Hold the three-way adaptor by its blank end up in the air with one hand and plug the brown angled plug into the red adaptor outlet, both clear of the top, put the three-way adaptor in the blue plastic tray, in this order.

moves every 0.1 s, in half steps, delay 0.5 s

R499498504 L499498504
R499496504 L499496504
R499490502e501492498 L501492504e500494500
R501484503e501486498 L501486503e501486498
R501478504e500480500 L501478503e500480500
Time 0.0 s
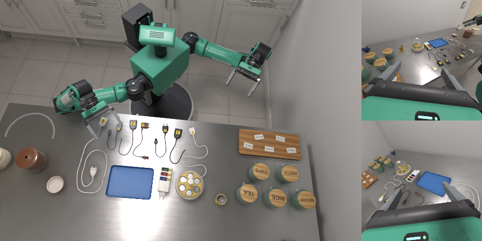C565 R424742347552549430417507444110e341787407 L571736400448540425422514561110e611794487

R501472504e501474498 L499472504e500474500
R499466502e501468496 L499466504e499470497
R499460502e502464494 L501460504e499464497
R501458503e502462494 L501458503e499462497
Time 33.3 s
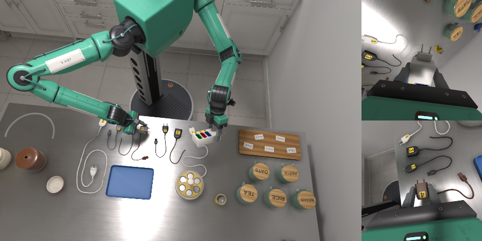C565 R458784368556583502485512402034e353684381 L541750346496584446543453423058e570743456

R560434492536540496500
R562432493534540495500
R562432493533542497500
R563432491535542498500
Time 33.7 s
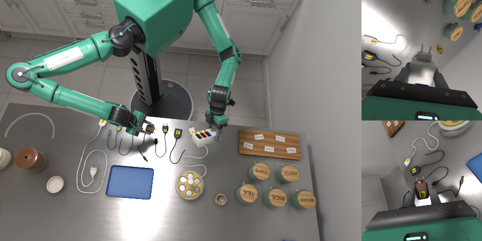C565 R469767362559580505460535415034e353685381 L540751346496584446543453423058e570743457

R563432491536542496500
R563432491536542496500
R561432490536542496500
R560432492534542495500
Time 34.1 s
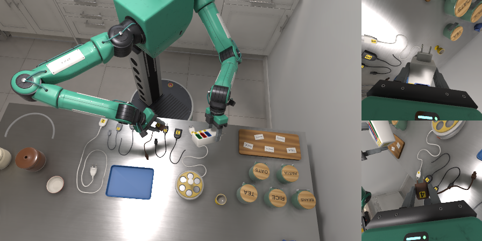C565 R483753359563577507439555443034e358688374 L540750346496584446543453423058e570743456

R562432493534542495500
R561434490535542498500
R560444492536542496500
R558456492536542496500e556500463 Le499498497
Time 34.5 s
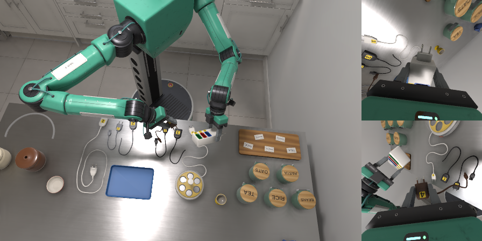C565 R496739357566575507427566481034e366692365 L540751346496584446543453423058e570743457

R554476492536540496500
R549496494533540497500
R543520494533540497500
R537530497531538496500
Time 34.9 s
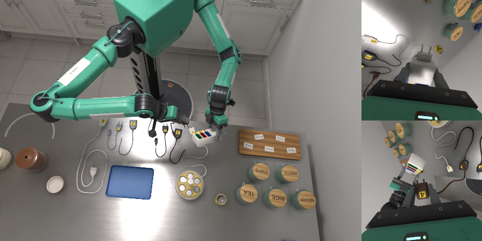C565 R510725354570572504429567522034e377695356 L540750346496584446543453423058e570743457

R529528498524530498500
R519520501515520499500
R508508501507510498500
R501502503503504499500
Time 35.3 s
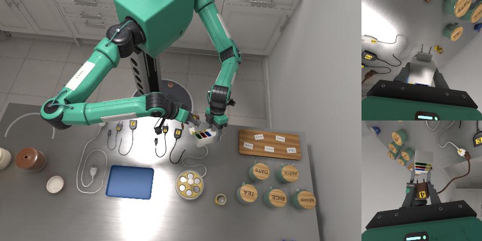C565 R521722352572569501443558558034e388695349 L540750346496584446543453423058e570743456

R499498504
hold
hold
hold
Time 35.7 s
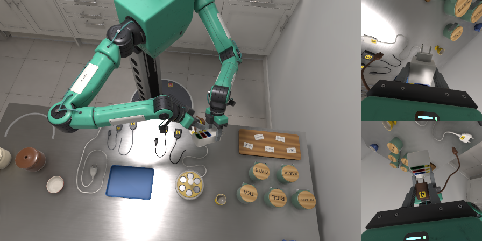C565 R527728351573568498457548577034e393698346 L541751346496584446543453423058e570743456

hold
hold
hold
hold
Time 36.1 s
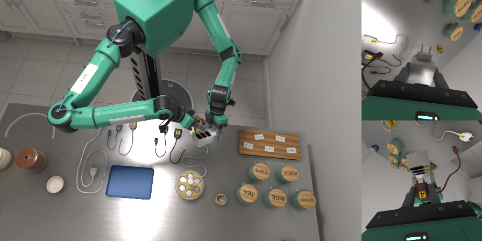C565 R527728351573568497458548577034e394698346 L540750346496584446543453423058e570743456

hold
hold
hold
hold
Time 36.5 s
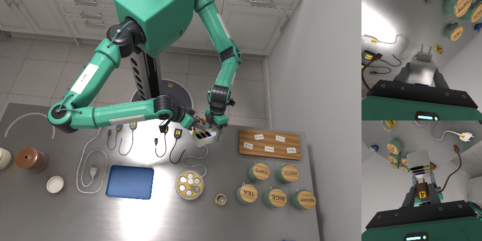C565 R527728351573568497458548577034e394698346 L540751346496584446543453423058e570743457

hold
hold
hold
hold
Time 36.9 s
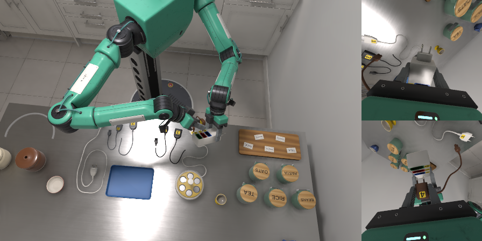C565 R527728351573568497458548577034e394698346 L540750346496584446543453423058e570743456

R506506500
R512514496500498500500
R515518495
R511520493
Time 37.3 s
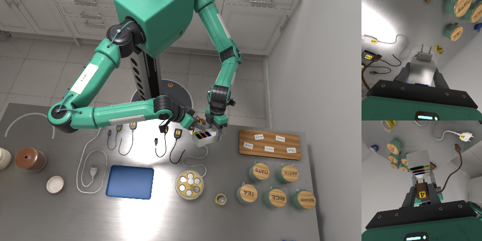C565 R527728351573568497458548577034e394698346 L540750346496584446543453423058e570743456

R507520492
R501518492
R498514493
R498512493
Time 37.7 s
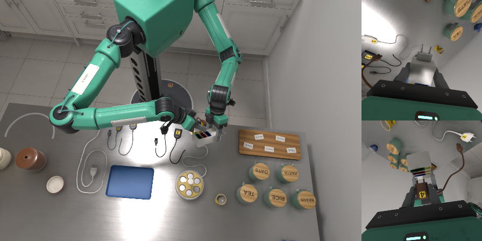C565 R529730350573568498458548577034e395699346 L540750346496584446543453423058e570743457

R500510494
R499508496
R499508497
R499508497
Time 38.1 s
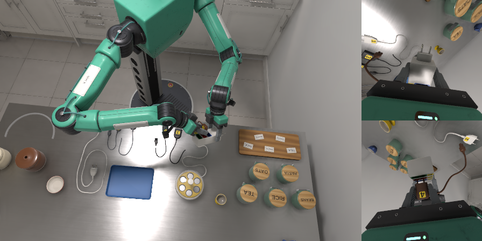C565 R530734348573568498457548577034e396700345 L540750346496584446543453423058e570743456

R500504500
hold
hold
hold
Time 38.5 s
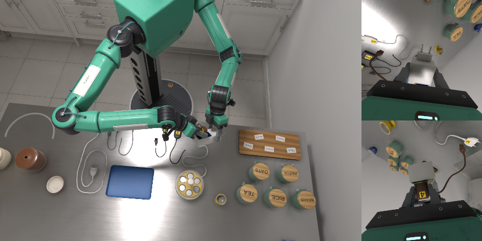C565 R530737345573568498457547577034e396701345 L541751346496584446543453423058e570742456

hold
hold
hold
hold
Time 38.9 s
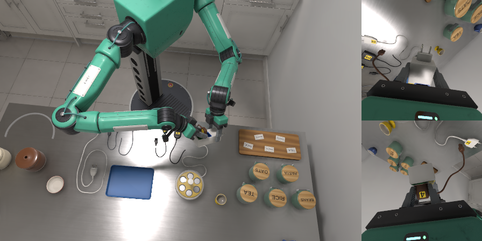C565 R530738345573568498458548577034e395701345 L541751346497584446543453423058e570742456

hold
hold
hold
hold
